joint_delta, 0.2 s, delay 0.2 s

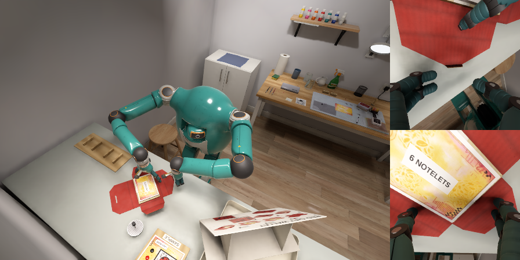R joints 84 51 -68 106 -96 91 -24, 425 -123 15, -13 -3 -99, 12 -99 1, 126, tips 0 -76 145, 12 74 146, -12 74 147. L joints 112 49 -100 113 -69 54 -48, 352 21 43, -27 -23 -94, -51 -79 34, 59, tips 0 39 137, 12 -38 138, -12 -37 138. Torso joints 433. Base. Camera 857 366 981, -66 -32 -68, -50 86 7

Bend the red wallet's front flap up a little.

R494497495492496495494491t500505503i500491504m500500500 L476470492469480488492499t500500499i500500500m500500500 B500500500
